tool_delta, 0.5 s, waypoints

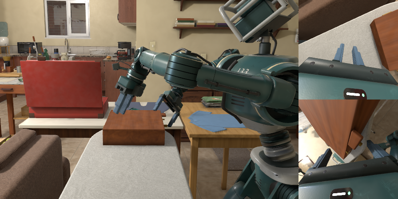R 71 371 1403, -47 64 -61, 60 74 32, 110. L -102 258 1061, -42 91 -1, 51 24 83, 26. Base. Camera 1319, 0 20 98, 100 -1 0

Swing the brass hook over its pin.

R484500516484514484500 L500500500
